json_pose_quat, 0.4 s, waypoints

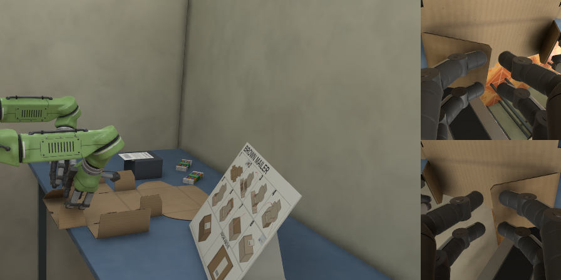R 427 -67 67, -17 56 -81, -12 -83 -55, 14, tips 18 -14 147, 18 16 148, -18 14 147, -18 -14 147. L 427 71 66, -18 -56 -81, 11 -83 55, 11, tips 18 15 147, 18 -12 146, -18 -14 146, -18 15 146. Base. Camera 90 -1362 603, 50 83 -25, 87 -49 9
{"right": {"position": [0.427, -0.067, 0.067], "rotation": [0.293, -0.951, 0.033, 0.098], "gripper": 0.014, "thumb": [0.018, -0.014, 0.147], "index": [0.018, 0.016, 0.148], "middle": [-0.018, 0.014, 0.147], "ring": [-0.018, -0.014, 0.147]}, "left": {"position": [0.427, 0.071, 0.066], "rotation": [0.294, 0.950, 0.028, -0.103], "gripper": 0.011, "thumb": [0.018, 0.015, 0.147], "index": [0.018, -0.012, 0.146], "middle": [-0.018, -0.014, 0.146], "ring": [-0.018, 0.015, 0.146]}, "base": [0.000, 0.000, 0.000]}

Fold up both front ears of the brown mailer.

{"right": {"position": [0.427, -0.050, 0.033], "rotation": [0.322, -0.941, 0.037, 0.098], "gripper": 0.020, "thumb": [0.018, -0.015, 0.147], "index": [0.018, 0.021, 0.148], "middle": [-0.018, 0.015, 0.147], "ring": [-0.018, -0.015, 0.147]}, "left": {"position": [0.427, 0.053, 0.033], "rotation": [0.319, 0.942, 0.031, -0.100], "gripper": 0.019, "index": [0.018, -0.021, 0.149], "ring": [-0.018, 0.014, 0.147]}}
